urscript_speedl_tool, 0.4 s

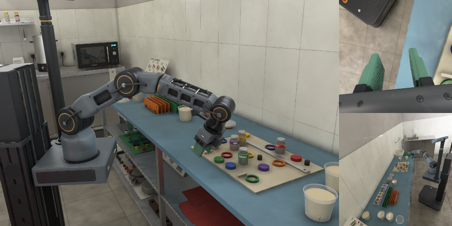R 100 446 975, -33 89 32, 69 0 72, 43. Base. Camera 1390, -1 30 95, 100 4 0

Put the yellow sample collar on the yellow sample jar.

speedl(in_tool([0.003, 0.005, 0.000, 0.00, 0.00, 0.00]), a=5)
rq_move(139)
set_base([0.054, -0.001, 0.011])
